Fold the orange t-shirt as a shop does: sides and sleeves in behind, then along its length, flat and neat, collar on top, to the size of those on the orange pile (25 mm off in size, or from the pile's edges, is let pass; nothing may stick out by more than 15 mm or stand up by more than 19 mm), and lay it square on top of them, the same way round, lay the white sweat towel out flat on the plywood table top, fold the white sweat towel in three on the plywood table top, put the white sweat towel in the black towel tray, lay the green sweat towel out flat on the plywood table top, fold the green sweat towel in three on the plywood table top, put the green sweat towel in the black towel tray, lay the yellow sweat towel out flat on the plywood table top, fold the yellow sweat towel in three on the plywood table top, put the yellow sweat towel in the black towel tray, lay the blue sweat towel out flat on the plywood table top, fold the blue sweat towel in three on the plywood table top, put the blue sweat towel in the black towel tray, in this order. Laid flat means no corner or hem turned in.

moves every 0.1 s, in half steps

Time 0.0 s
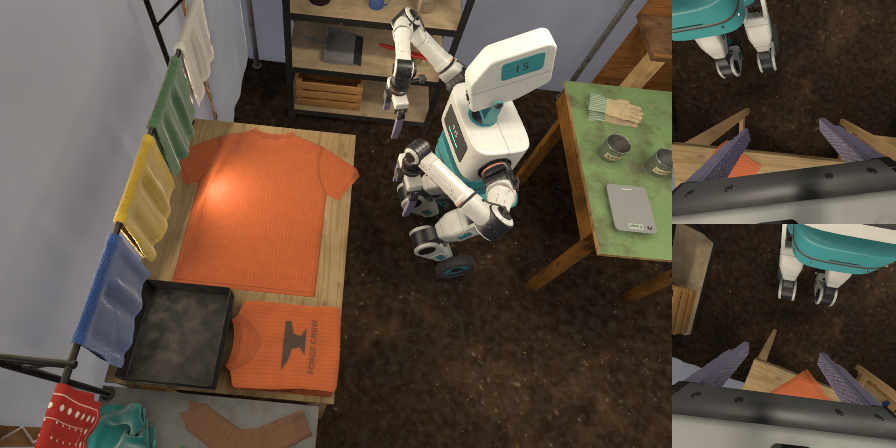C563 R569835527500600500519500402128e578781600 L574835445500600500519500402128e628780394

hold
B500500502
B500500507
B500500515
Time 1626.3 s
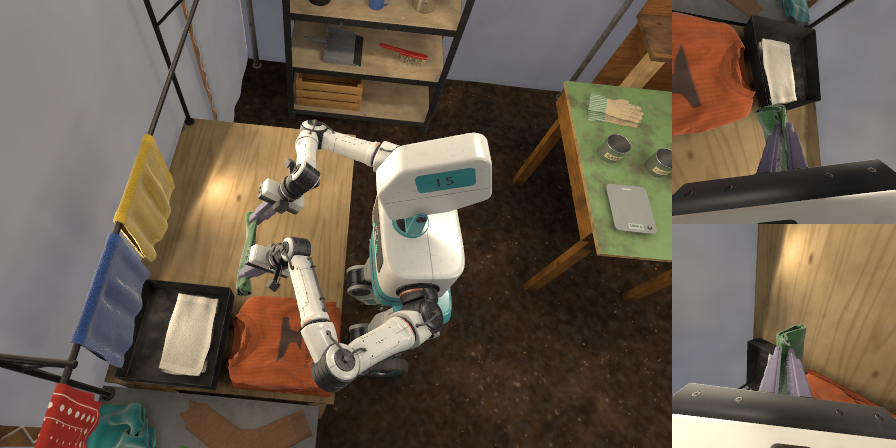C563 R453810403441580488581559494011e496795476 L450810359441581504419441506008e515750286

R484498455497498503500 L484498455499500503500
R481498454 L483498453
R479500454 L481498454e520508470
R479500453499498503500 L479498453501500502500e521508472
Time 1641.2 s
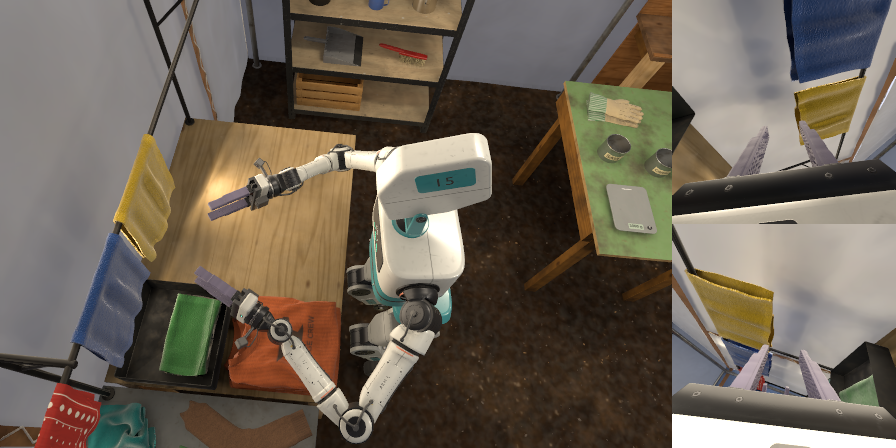C563 R425787399419482444477597502057e523836485 L423787352416480551523403499057e531810263

R492482516500500528500e516524487 L492480518501500530500
R489482515500500528500 L491480515500500528500
R490482517500500526500 L490482513502500527500
R490482517499500524500 L489482511502500527500
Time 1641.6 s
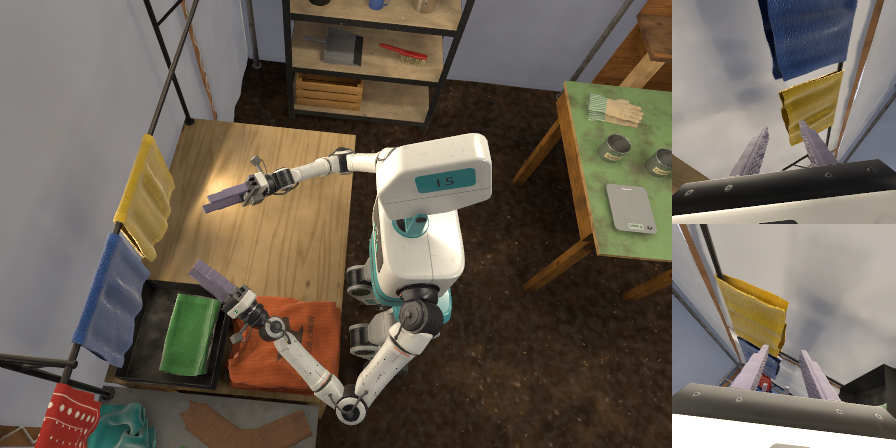C563 R423783403425466444458591502057e525839483 L421783355423463551542409498057e530829276

R488484518501500523500 L486484503502498525500
R483484518501500523500 L482484499501498523500
R480484519500500522500 L479486496502498521500
R475484519500500522500e480476508 L474486493502500521500
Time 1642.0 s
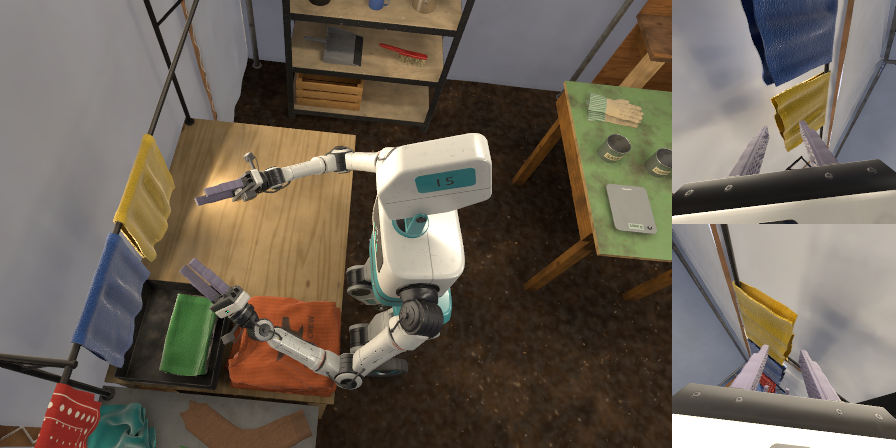C563 R419780406432454443443582502057e524838484 L417780355429450550557418498057e530846300

R473484518501500519500e475466512 L471484492502500521500
R470486521500502517500e472464511 L468484491501500519500
R471488518500500517500e471464509 L470486490500500517500
R472488516502500516500e472464505 L470488490502500516500
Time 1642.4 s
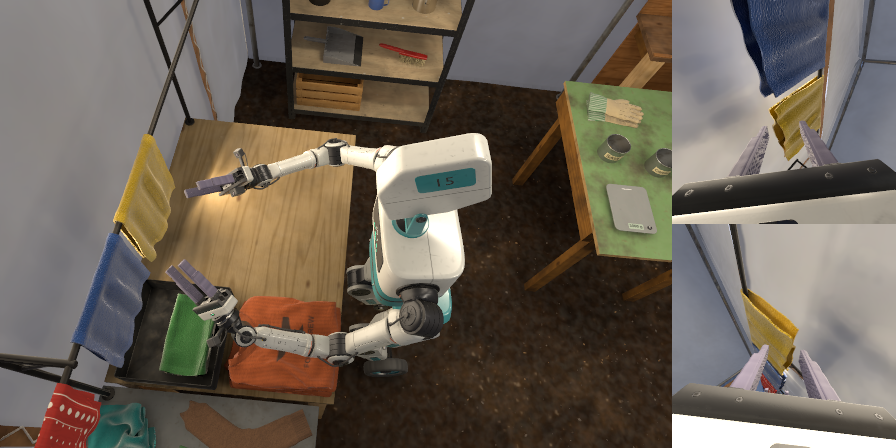C563 R412777411439445443432573502057e518830486 L410777353437440550568427497057e523846316

R476488514502500514500e475466502 L473490492502498514500
R484494509e485480500 L485494495
Re494494500 L495498498501500502500
hold
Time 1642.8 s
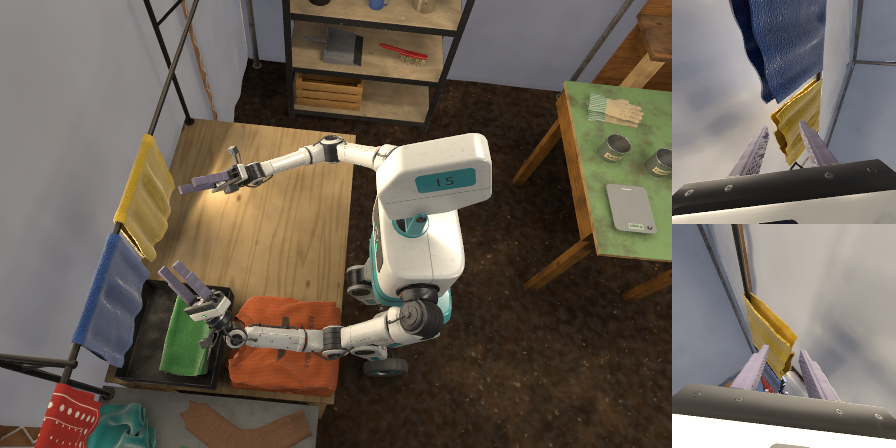C563 R410775412442442443428570503057e514825486 L407776352441437549572430497057e519842321

R500500500
hold
L502500499e503498480
Le502496456
Le501492448
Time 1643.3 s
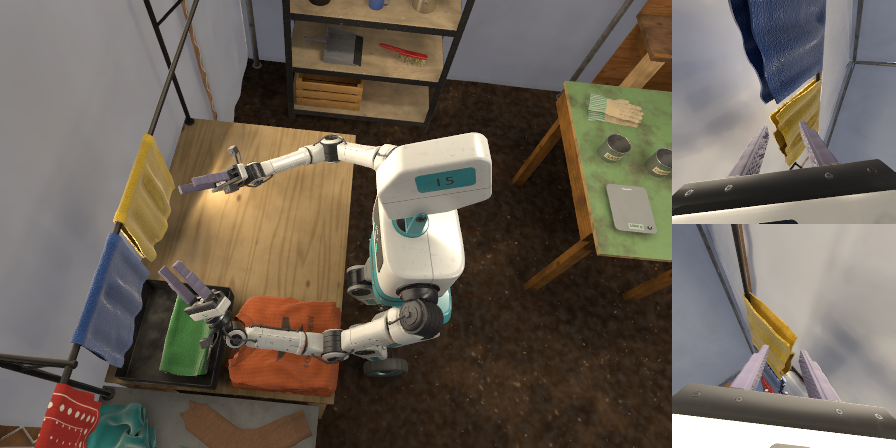C563 R410775412441442443428570503057e514825486 L407776352441437549572430497057e519842316

Le499490451
Le498486453
Le497484456
Le496482458
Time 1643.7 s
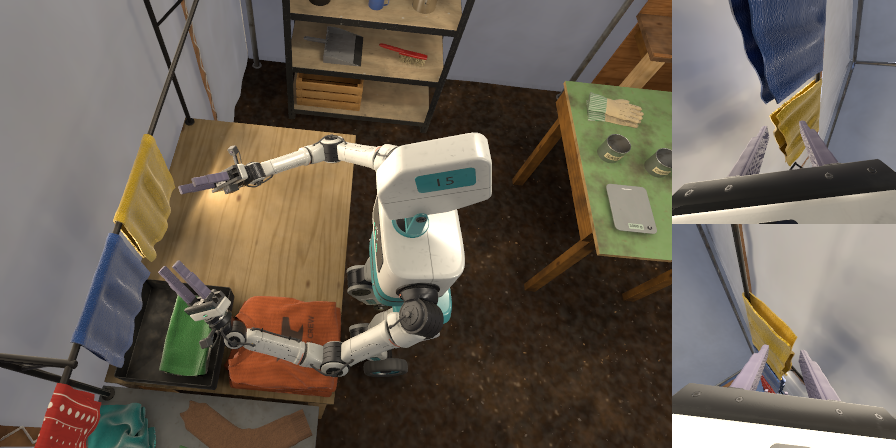C563 R410775412441442443429570503057e514825486 L407776352440437549572430497057e519839306

Le495482461
Le496480463
Le494476464
Le495474465
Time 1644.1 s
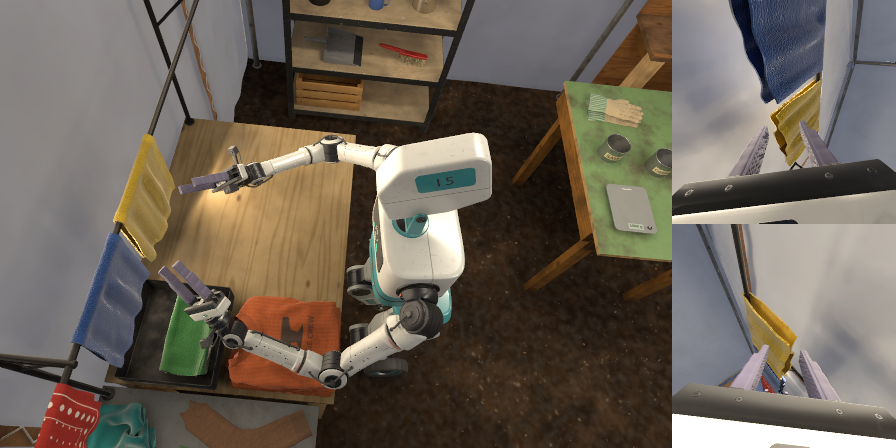C563 R410775412441442443429570503057e514825486 L407776352440437549572430497057e518835298

Le493474466
Le494472468
Le492468469
Le492466471
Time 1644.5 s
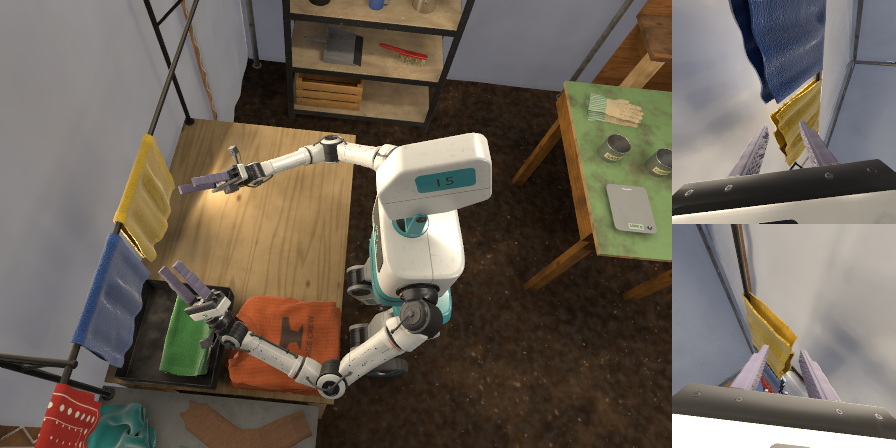C563 R410775412441442443429570503057e514825486 L407776352441437549572430497057e517829291

Le491464471
Le490462474
Le490460476
Le488454477
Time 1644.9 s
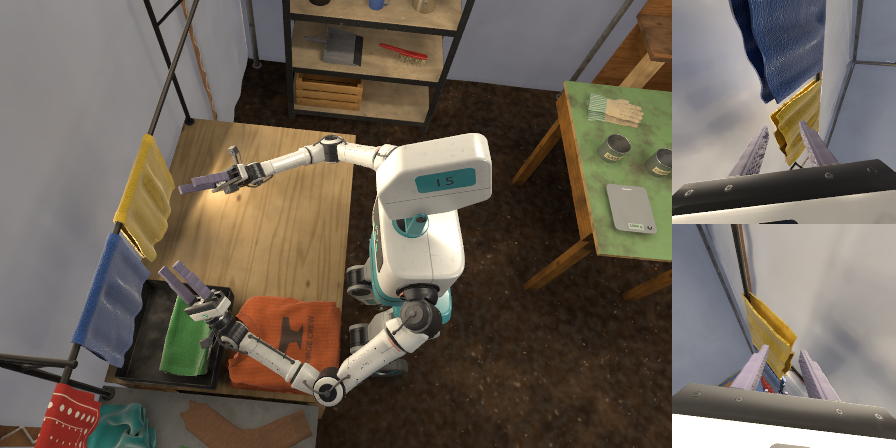C563 R409775412441442443429570503057e514825486 L407776352440437549572430497057e515821285

Le487452479
Le487452484
hold
hold
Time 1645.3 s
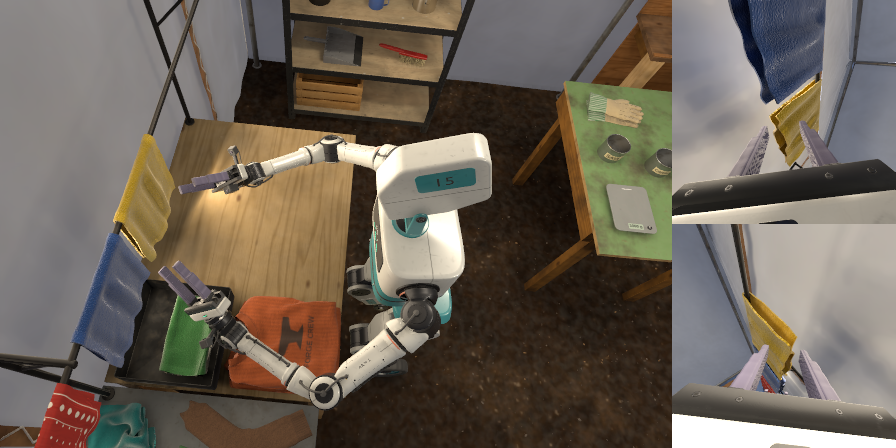C563 R410775412441442443429570503057e514825486 L407776352441436549572431497057e513812282

L498502501
hold
hold
L500494504
L497488508e493490503
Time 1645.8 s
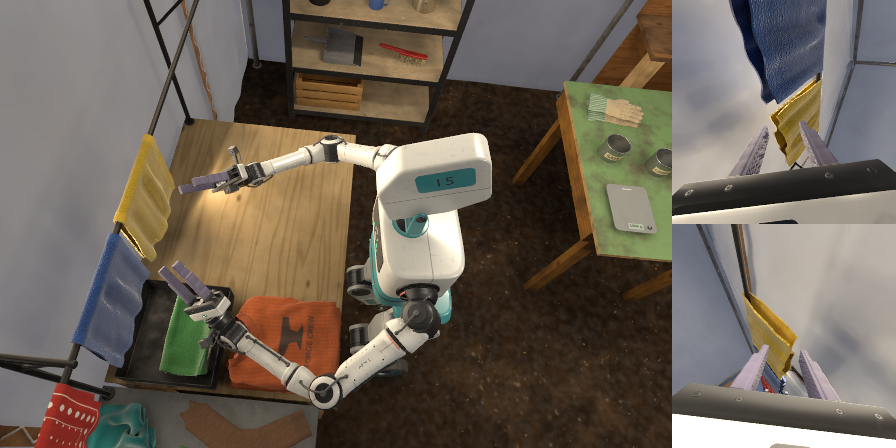C563 R410775412441442443429570503057e514825486 L407776352440437549572430497057e512812282

L494484511
L493484514
L491482515
L490480513
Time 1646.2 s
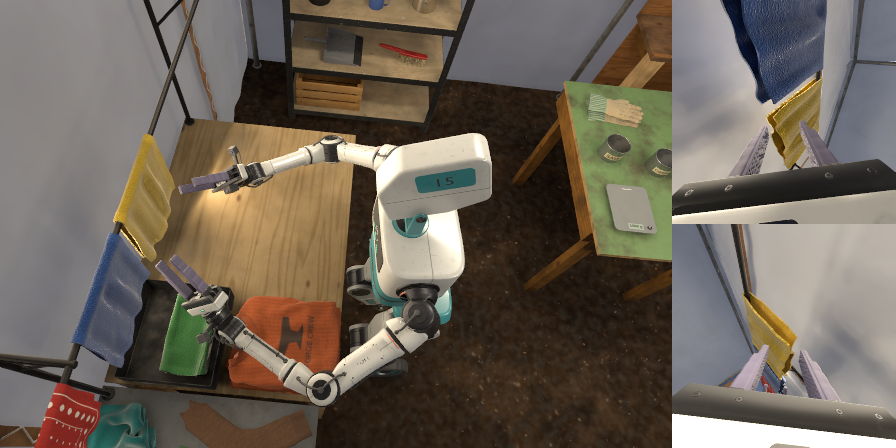C563 R409775412441442443429570503057e514826486 L405772355441437550572430497057e510810284

L487480512
L486480514
L484482515
L484482513
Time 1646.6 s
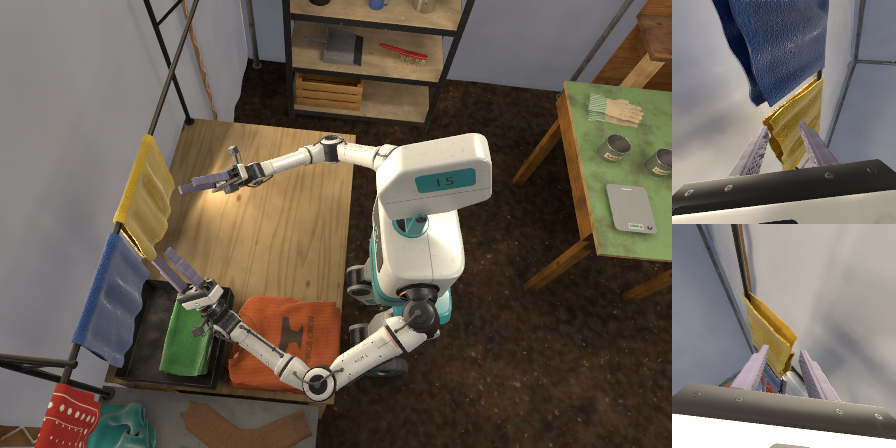C563 R410775412441442443429570503057e514826486 L402768358441437549572430497057e508808287

L484484509
L484486504
L486488503
L488490503
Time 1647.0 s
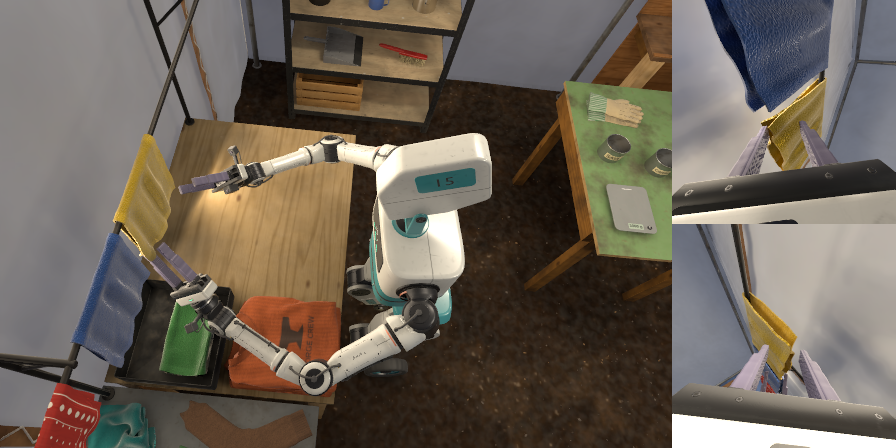C563 R409775412441442443429570503057e514826486 L399765359441437550572430497057e505806290

L492496501
hold
hold
hold
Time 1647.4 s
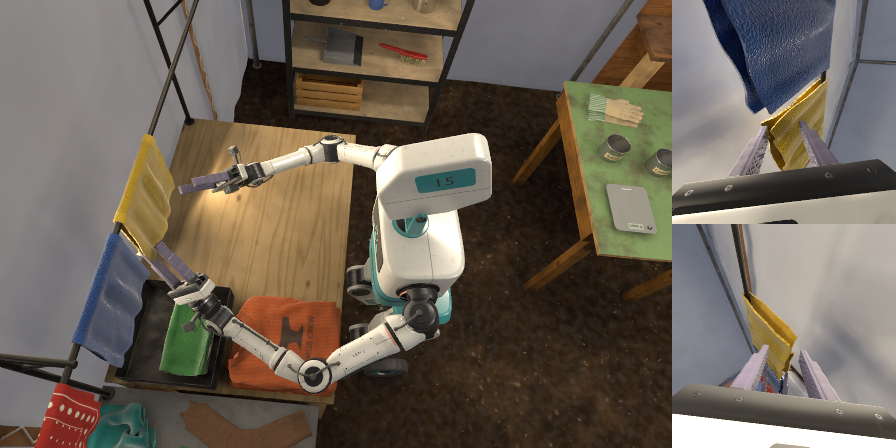C563 R410775412441442443429570503057e514826486 L398764360441437550572430497057e505805291

hold
hold
hold
hold
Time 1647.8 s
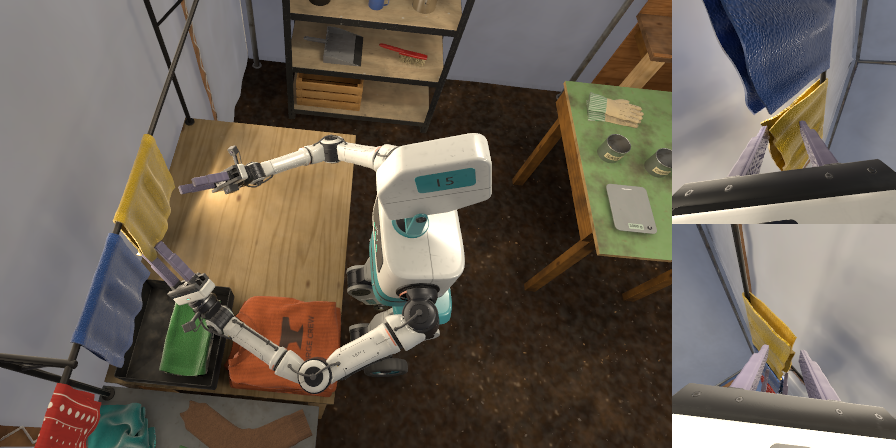C563 R410775412441442443429570503057e514826486 L398764360440437549572430497057e505805291

L506500498499500503500
L510502498
L513502499
L511502500500500500485
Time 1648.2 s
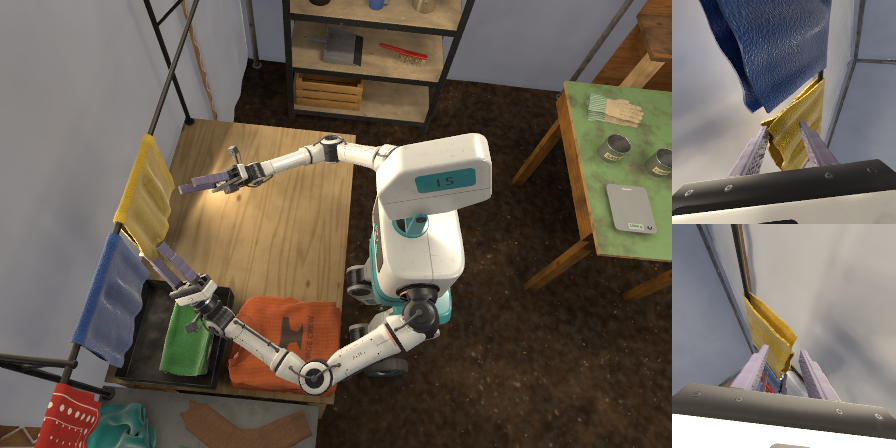C563 R410775412441442443429570503057e514826486 L400764359441436550572431497057e506806290

hold
L500502500500500500471
L497502499
L498502501500500500476
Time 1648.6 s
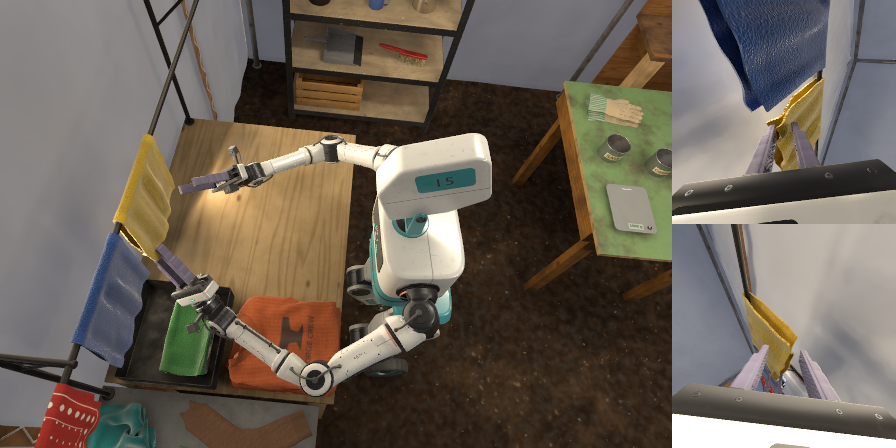C563 R410775412441442443429570503057e514826486 L400765359441436550572431497028e506806289

L498502501
L496504501500500500493
L496504500
L496502500500500500495
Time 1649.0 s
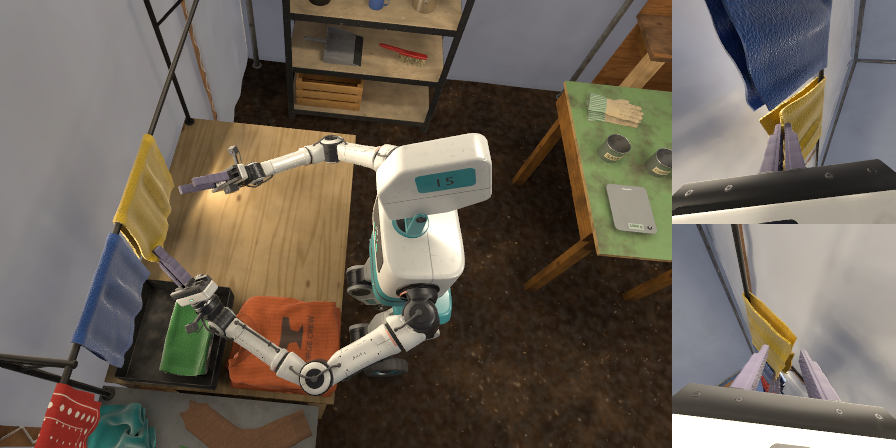C563 R409775412441442443429570503057e514826486 L400766359441436550572431497005e506807290

L497502499
L498504501
hold
hold
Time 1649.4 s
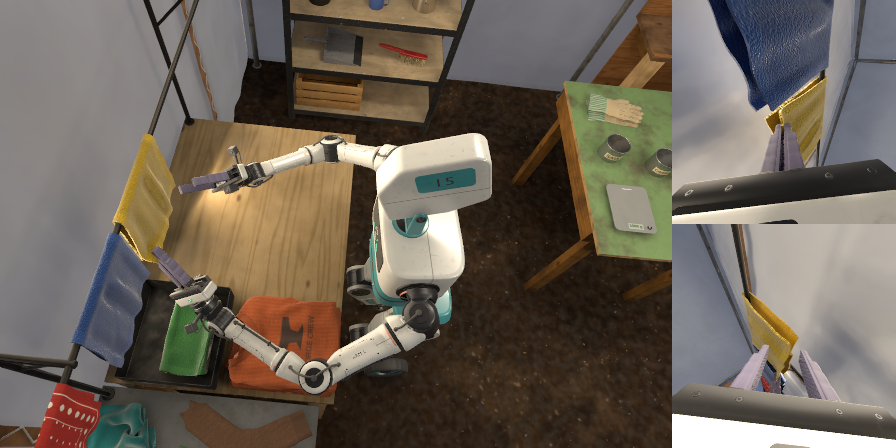C563 R410775412441442443429570503057e514826486 L399766359441436550572431497003e505807291

hold
hold
hold
hold
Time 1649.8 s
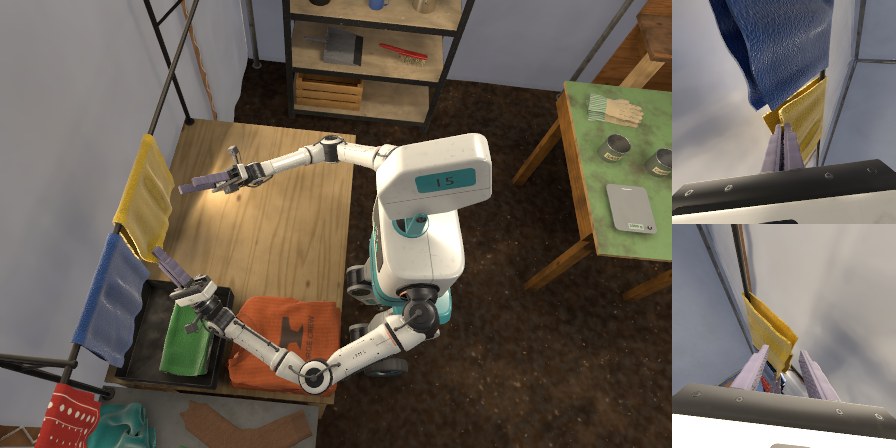C563 R410775412441442443429570503057e514826486 L399766359441436550572431497003e505807291

hold
hold
hold
hold
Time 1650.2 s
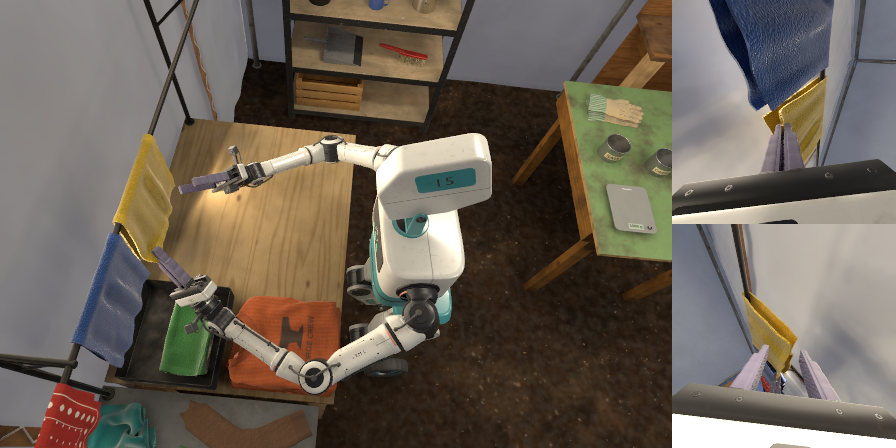C563 R410775412441442443429570503057e514826486 L399766359441436550572431497003e505807291

L506498498500500496500
L512496497501500493500
L516496498501500491500e514500475
L519496499500500489500
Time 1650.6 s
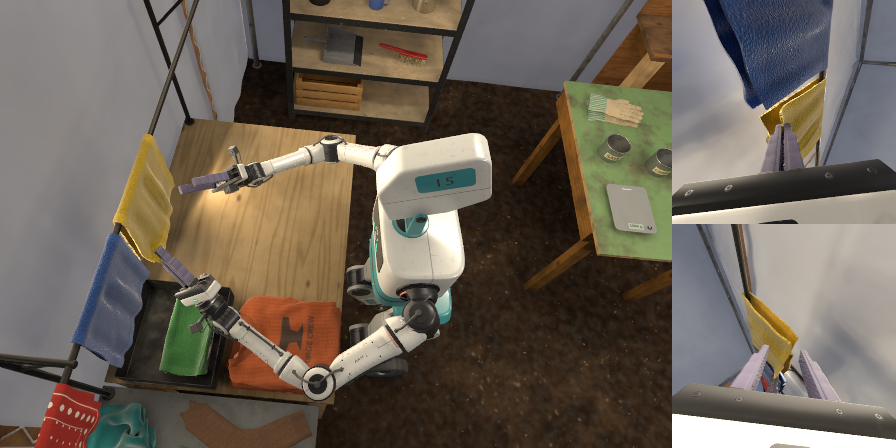C563 R410775412441442443429570503057e514825486 L402765359437439549568427497003e507807287

L521496498498500486500
L523496497498500486500
L525494498498500486500
L525496498500500485500
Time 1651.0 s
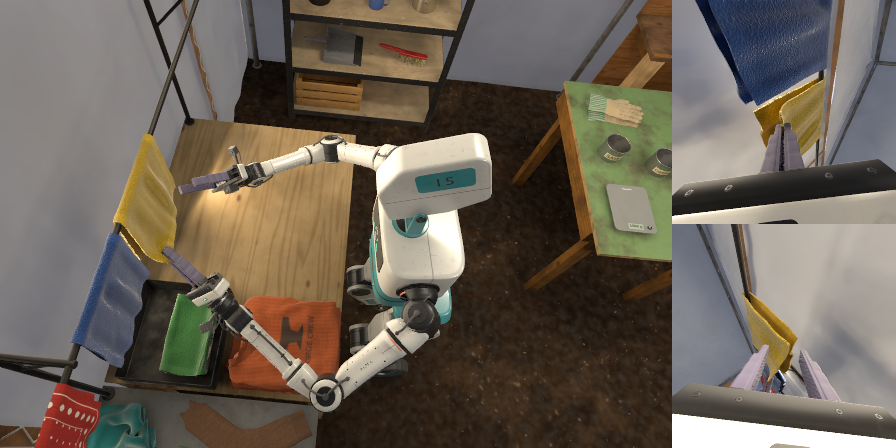C563 R410775412441442443429570503057e514825486 L407764359431447549560420498003e512809281

L524494495500500485500e522516480
L525494497499502487500
L523492499499502487500
L522494502499500487500
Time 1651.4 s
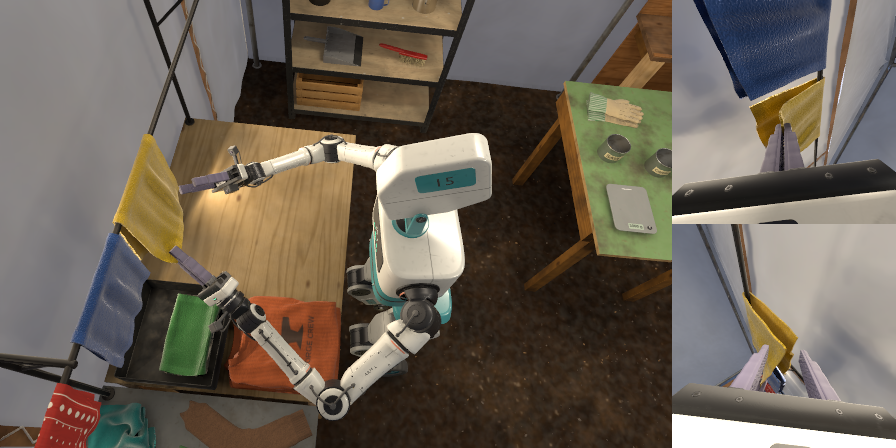C563 R410775412441442443429570503057e514825486 L412763358426454550552414498003e517812277

L518496501500500489500
L513498499499500492500
L506500498500500494500
L501500497
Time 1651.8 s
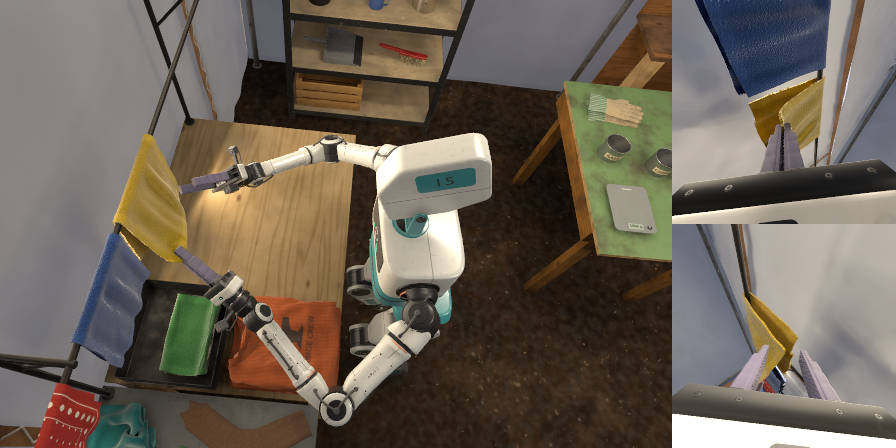C563 R410775412441442443429570503057e514825486 L415762358424458550547412498003e518806272

hold
hold
hold
hold
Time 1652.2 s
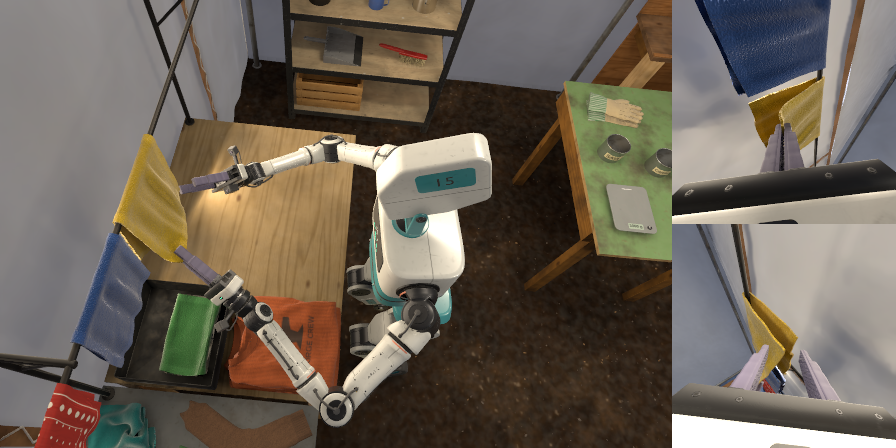C563 R410775412441442443429570503057e514825486 L415762358424458550547412498003e518805272

hold
hold
hold
hold
R499496496
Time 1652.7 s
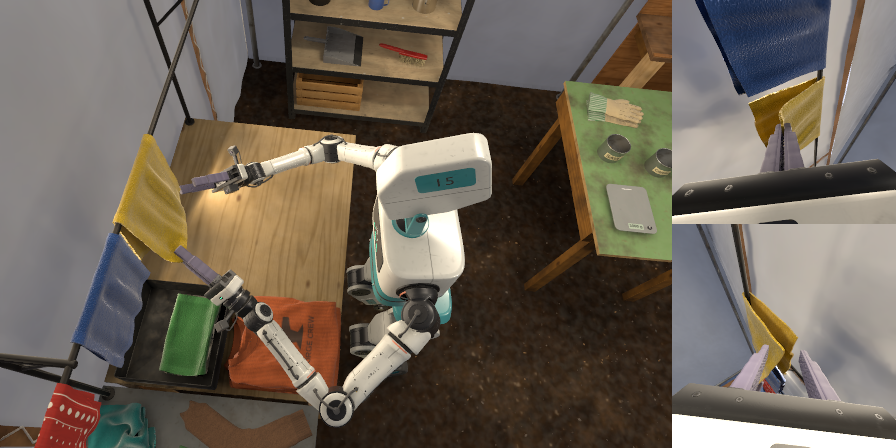C563 R409775412441442443429570503057e514825486 L415762358424458550547412498003e518805272

R499492492
R497488486e491494495
R496486484498502501500e489490494
R496484484
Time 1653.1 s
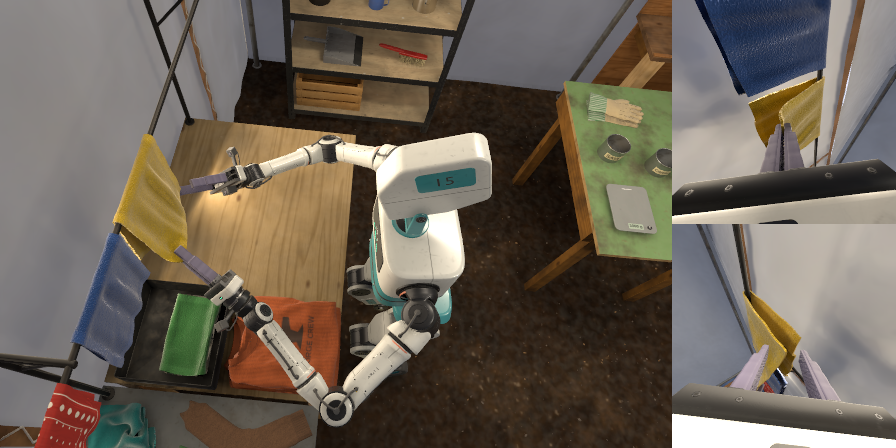C563 R409773409441442444428570503057e512824485 L415762358424458550547412498003e518805272

R496482484
R494482485
R492482486501500502500e487486494
R492484486
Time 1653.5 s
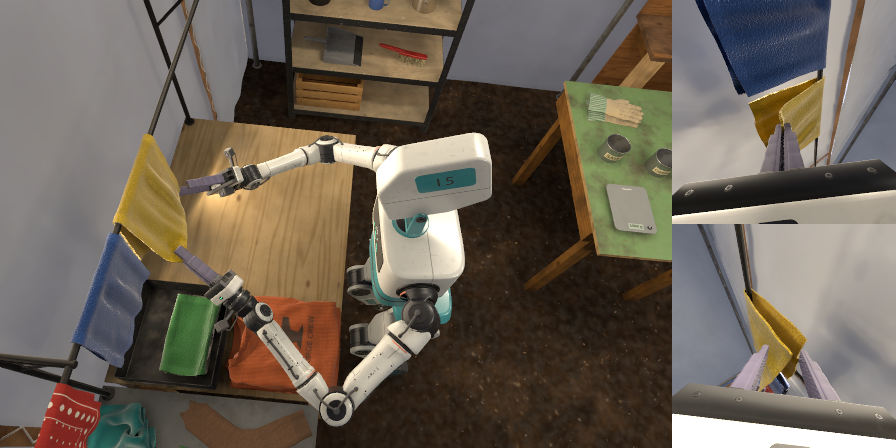C563 R407769406442442444428569503057e510822483 L415762358424458550547412498003e518805272

R491486489
R492488490
R493488494
R496494495
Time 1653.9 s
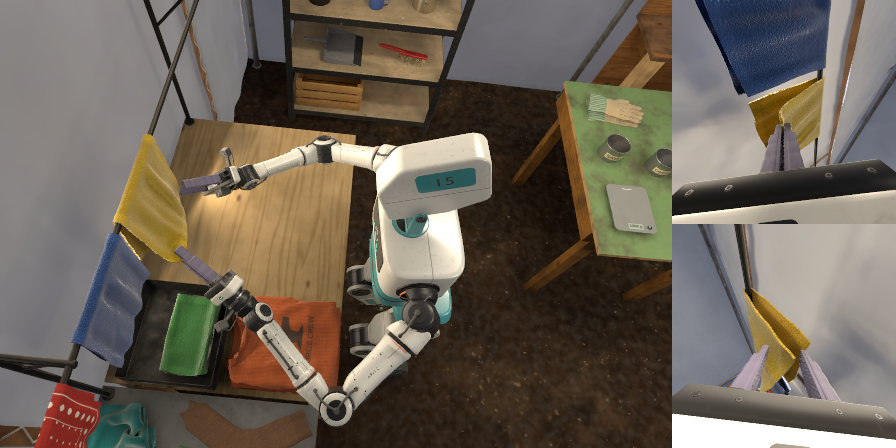C563 R406766404442441444428569503057e508820482 L415762358424458550547412498003e518805272

hold
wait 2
R501500502
R501500502499500498500
R503500501
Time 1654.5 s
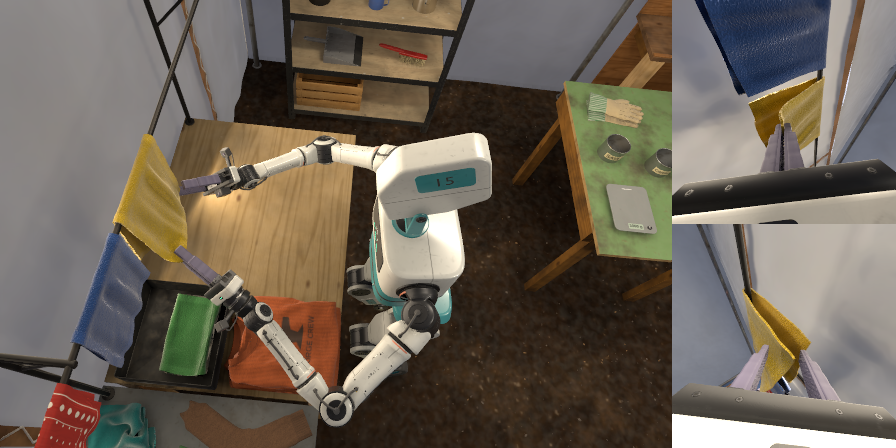C563 R406766404441442444428570503057e508821481 L415762358424458550547412498003e518805272

R502500499500500500486
hold
R500502500500500500472
R498502501
R498502501500500500460
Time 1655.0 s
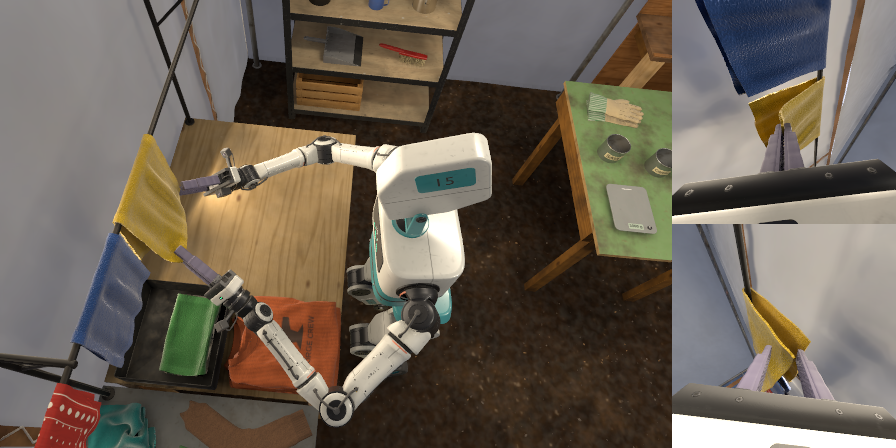C563 R406767404441442444428570503035e508821481 L415762358424458550547412498003e518805272

R498502501500500500479
R497502499500500500490
R497502499
R497502499
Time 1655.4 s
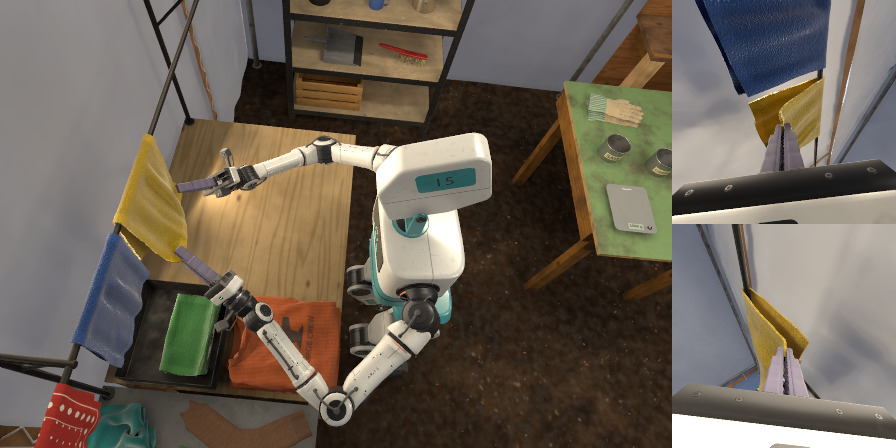C563 R405767404441442444428570503004e507821481 L415762358424458550547412498003e518805272

R498502501
hold
hold
R500500500
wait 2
R506496500500500494500 L500500500497504499500
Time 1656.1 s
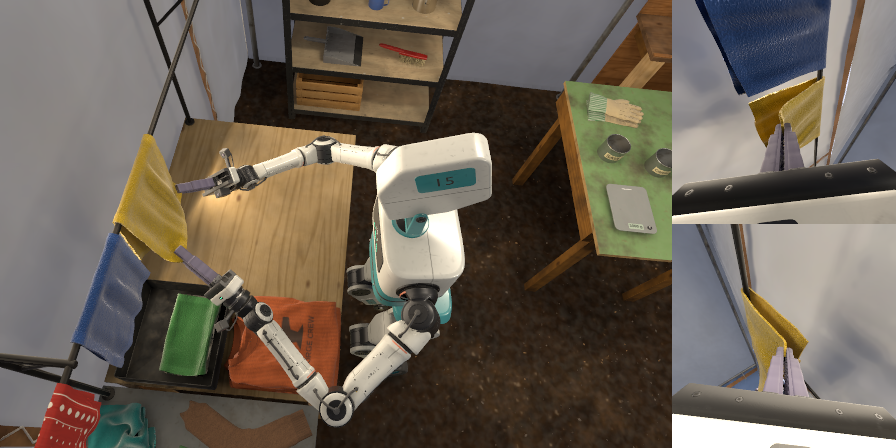C563 R405767404441442444428570503004e507821481 L415762358424458550547412498003e518805272

R515492500500500485500 L500498500496508495500e503490492
R522488502501500480500 L502496499496512495500e505490491
R524486501499500481500 L504498500493514494500
R525486498498500479500 L503498501491514493500
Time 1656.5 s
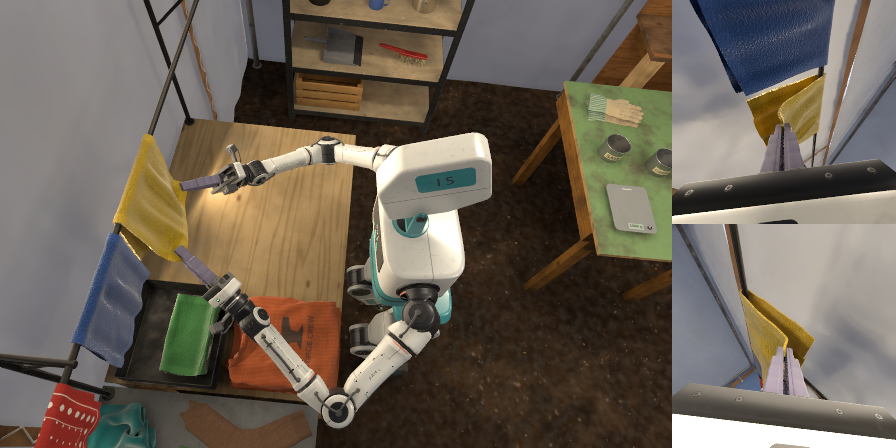C563 R409765404434450444438578503004e511825483 L415762358427463558544410498003e519805271

R529486497499498477500 L503498501491516493500
R532484500500498474500 L504496499493516492500
R530486501500500472500 L507498495493516492500e494544528
R530486501500502472500 L512494497494516490500e494514513
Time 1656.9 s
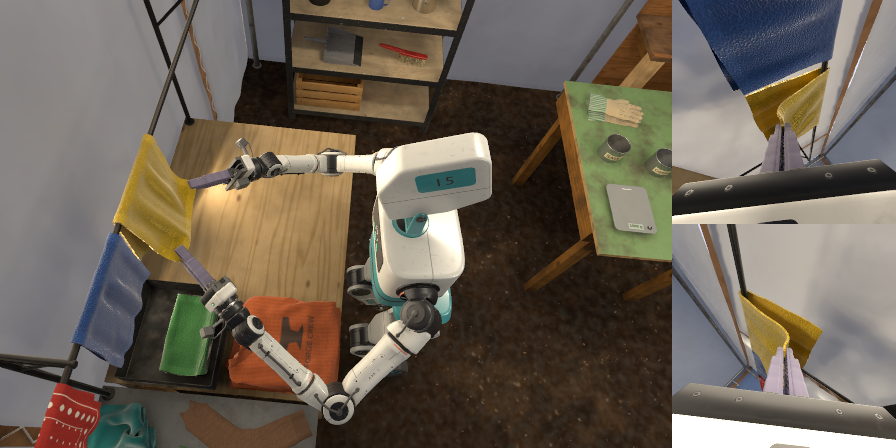C563 R416761404426463444454589502004e514834475 L416761358433470568539408498003e519813276

R530488501499500470500 L513494499494514485500e498480490
R530488501499500470500 L522488500496510480500e507444465
R530490501499500470500 L528490500496506474500
R532490498499500470500 L533490497497502471500
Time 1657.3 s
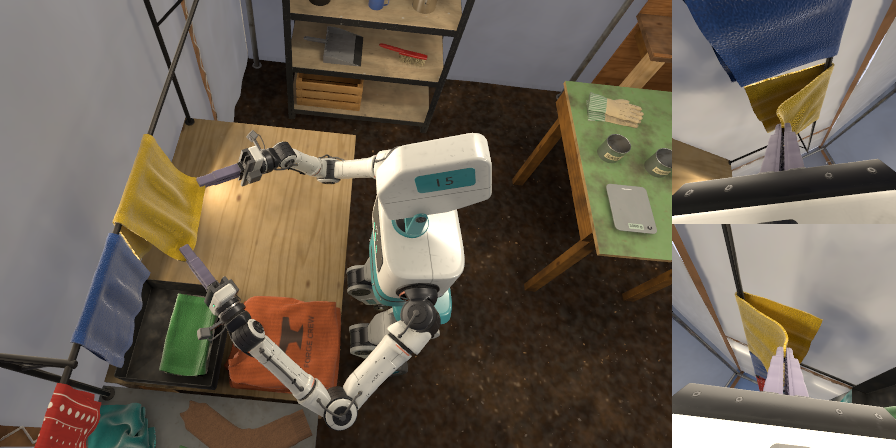C563 R423759404420479444474597501004e511834469 L421759358435482574526403499003e520804270

R532490498499500470500 L535490497497502471500
R530490499500500472500 L533488497499500470500
R528490500500500474500 L530488499500498472500
R528490500499500477500 L527490498498498475500
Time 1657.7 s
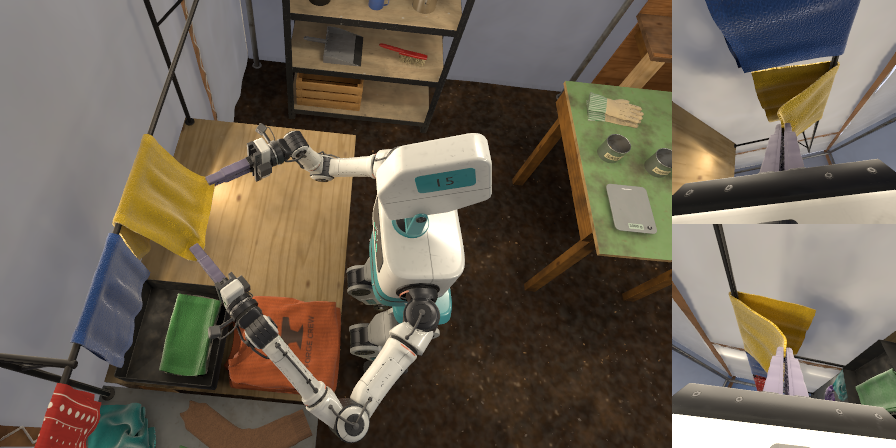C563 R430757404417496444495600500004e505827467 L428756357433496574505400500003e525791263

R527490498500500478500 L527490498499500477500
R523490497499500481500 L525490498501500480500
R519490499500500485500 L520490501500500485500
R511494500501500491500 L511494500498500490500
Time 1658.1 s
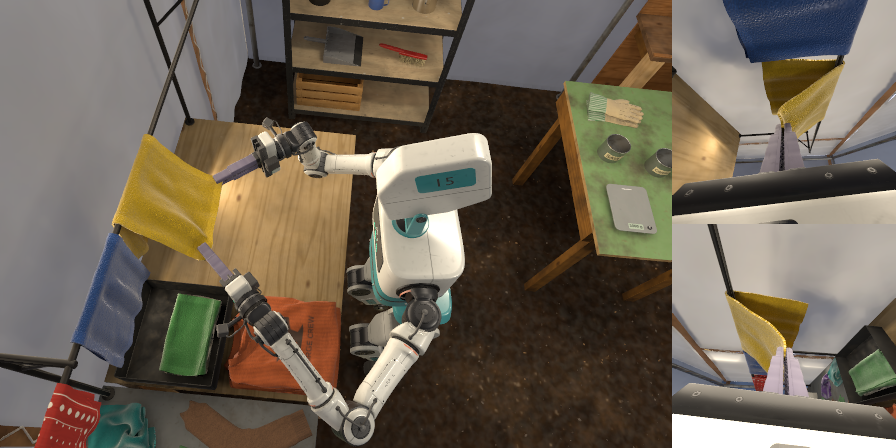C563 R434755404417506445508600500004e500820466 L433755357432506573492400500003e527785262

hold
hold
hold
hold
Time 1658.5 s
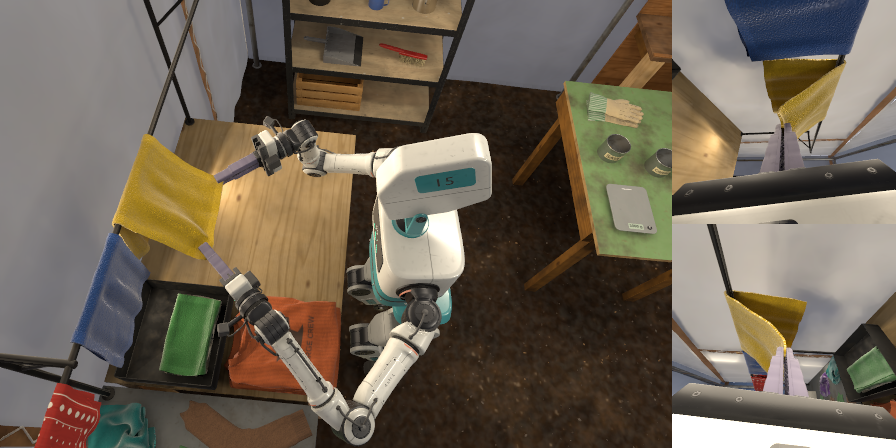C563 R435754404417509445510599500004e500819466 L433754357433508573489401501003e527785262

hold
hold
R504494500499500492500 L505494502500496494500
R512486502500502485500 L512488502499494487500
